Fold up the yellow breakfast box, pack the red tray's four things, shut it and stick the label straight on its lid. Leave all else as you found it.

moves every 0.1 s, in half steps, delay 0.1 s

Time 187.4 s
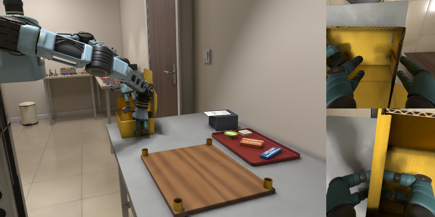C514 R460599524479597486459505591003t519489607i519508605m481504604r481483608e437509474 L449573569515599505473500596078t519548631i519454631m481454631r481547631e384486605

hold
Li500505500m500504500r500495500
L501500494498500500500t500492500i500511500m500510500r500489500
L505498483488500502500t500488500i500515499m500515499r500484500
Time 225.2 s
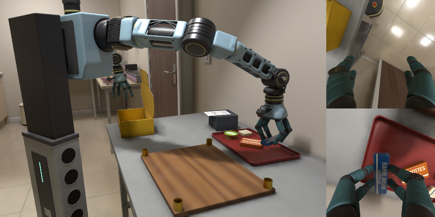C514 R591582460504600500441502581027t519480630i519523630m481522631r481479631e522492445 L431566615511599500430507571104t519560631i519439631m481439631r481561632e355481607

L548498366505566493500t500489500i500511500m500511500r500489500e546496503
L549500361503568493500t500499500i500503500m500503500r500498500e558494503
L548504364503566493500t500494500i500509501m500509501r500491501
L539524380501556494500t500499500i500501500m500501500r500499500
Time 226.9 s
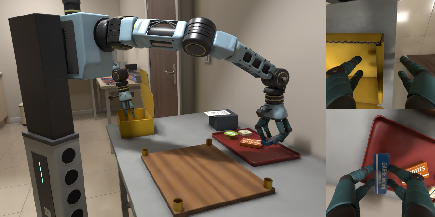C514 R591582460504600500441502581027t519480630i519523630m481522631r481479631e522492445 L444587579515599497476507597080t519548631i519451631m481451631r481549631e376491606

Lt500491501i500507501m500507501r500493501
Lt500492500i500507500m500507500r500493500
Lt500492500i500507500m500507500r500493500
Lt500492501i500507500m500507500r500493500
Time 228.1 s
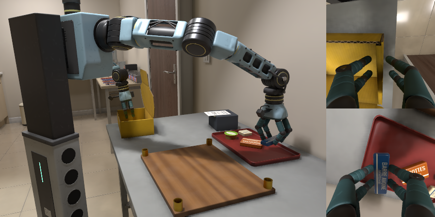C514 R591582460504600500441502581027t519480630i519523630m481522631r481479631e522492445 L444587579515599497476507597025t519516632i519475631m481475632r481526632e376491606

Li500506500m500506500r500494500
Lt500494500i500506500m500506500r500494500
Lt500495500i500506500m500506500r500494500
Lt500495500i500506500m500506500r500494500
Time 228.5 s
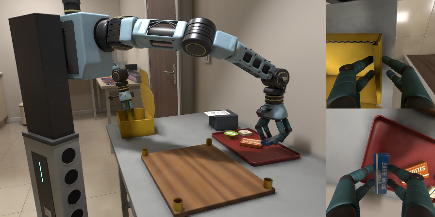C514 R591582460504600500441502581027t519480630i519523630m481522631r481479631e522492445 L444587579515599497476507597011t519508631i519481631m481481632r481520632e376491606

Li500506500m500506500r500494500
Lt500500499i500501499m500501499r500494499
Lr500494499
Li500500499r500494500
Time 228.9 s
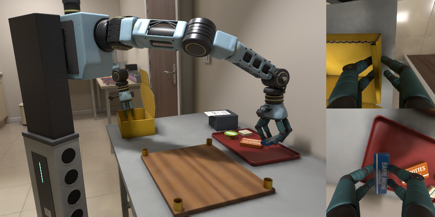C514 R591582460504600500441502581027t519480630i519523630m481522631r481479631e522492445 L444587579515599497476507597008t519507632i519483632m481484632r481513631e376491606

Lt500499500
Lt500499500r500495500
Lt500499500r500495500
Lt500496498i500506498m500506498r500495497
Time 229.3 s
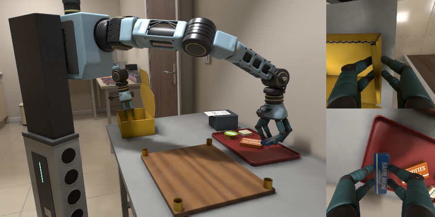C514 R591582460504600500441502581027t519480630i519523630m481522631r481479631e522492445 L444587579515599497476507597008t519507631i519483631m481483631r481508631e376491606

Lt500492497i500513496m500512496r500490495
Lt500490495i500518493m500517493r500486492
hold
Lm500515494
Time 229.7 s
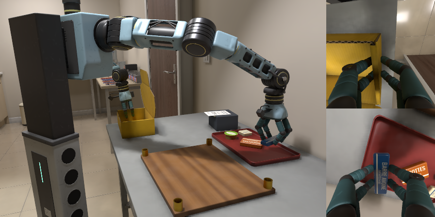C514 R591582460504600500441502581027t519480630i519523630m481522631r481479631e522492445 L444587579515599497476507597004t519505630i519485631m481486630r481506630e376491606

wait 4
L497500496500496500500
L507500474500482500500
L518498447500466500500
L530498425500452500500
L535498413500446500500
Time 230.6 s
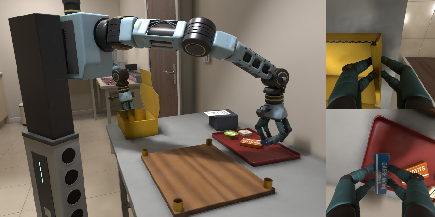C514 R591582460504600500441502581027t519480630i519523630m481522631r481479631e522492445 L446587573515599499464506593004t519506630i519485631m481486630r481506630e380493605

L539498408500442498500
L538498407500444498500
L538498407498444498500e576534460
L541498408498446498500
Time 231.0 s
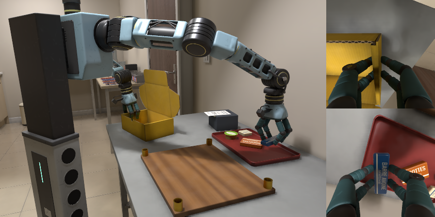C514 R591582460504600500441502581027t519480630i519523630m481522631r481479631e522492445 L452587559515599504438506578004t519506630i519485631m481486630r481506630e390499600

L542498408500448498500
L539498412500452498500
L530498435500466498500
L515498462500480498500
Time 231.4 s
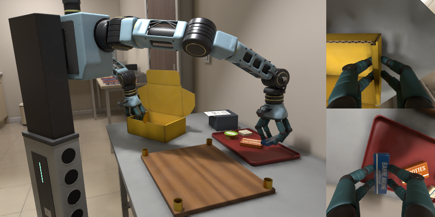C514 R592582460504600500441502581027t519480630i519523630m481522631r481479631e522492445 L459587546514599507420507560004t519506630i519485631m481486630r481506630e401504593

hold
hold
hold
hold
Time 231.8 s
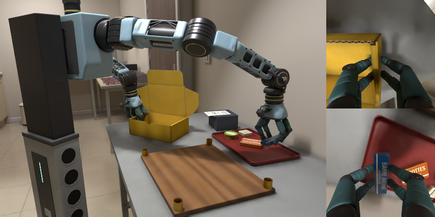C514 R591582460504600500441502581027t519480630i519523630m481522631r481479631e522492445 L459587544514599508418507557004t519506630i519485631m481486630r481506630e402504592

R478466511 L500498498t500493497i500512496m500511496r500490496
R455438528500496500500 L499498496t500498499i500504499m500504499r500497499
R415434554502492498500 L499498496500498500500t500501500i500499500m500499500r500501500
R382452573502490498500 Lt500503500i500497500m500497500r500503500
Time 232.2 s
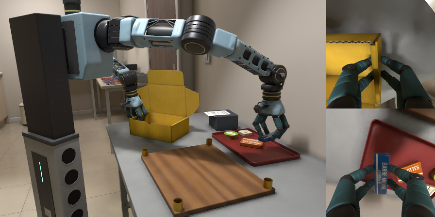C514 R587577463504600500440502580027t519480630i519523630m481522631r481479631e519489437 L460587544514599508418507557006t519507631i519484631m481485631r481507631e403504591

R359472590502488498500e449492429 L499500496t500505500i500495500m500495500r500505500
R349484598504486497500e458498443 L500494498t500518500i500486500m500485500r500517500
R343488603504486497500e467500458 L498462498t500515500i500489500m500489500r500515500
R341490602504484499500e478500474 L495424503i500496500m500495500r500511500
